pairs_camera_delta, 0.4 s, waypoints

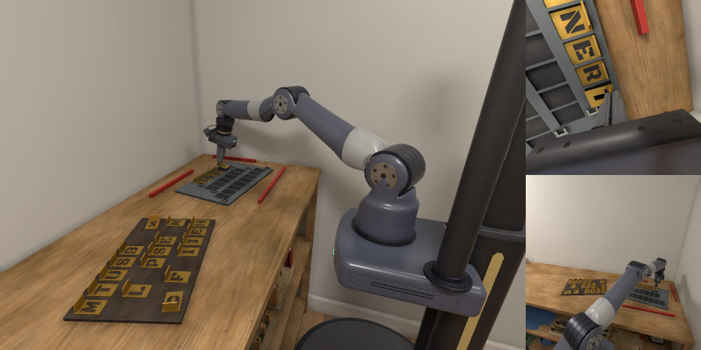R -185 -68 1238, -19 86 46, -87 -37 32, 2. Base. Camera 468, 1 -92 -39

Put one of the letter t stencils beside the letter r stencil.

position x=+0 y=+13 z=+6 rotation rx=+0.2 ry=-0.1 rz=-0.2 grip=-2 | base forward=+0 left=+0 turn_left=+0.0
